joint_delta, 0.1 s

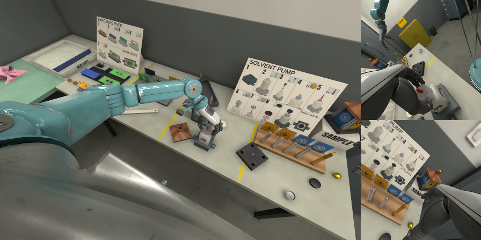R joints 87 61 -107 87 -125 42 -123, 553 -401 203, 0 0 -100, 98 -17 0, 96, tips 15 -12 123, 21 106 124, 4 106 125. L joints 53 31 -68 78 86 -58 -54, 463 100 120, 0 1 -100, -5 100 1, 43, tips 16 -18 124, 24 -76 125, 6 -76 125. Torso joints 431. Base. Camera 96 36 678, 51 28 -81, 49 -87 0

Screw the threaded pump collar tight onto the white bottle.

L461547498619309593851501t500500500i500500500m500500500 B500500500
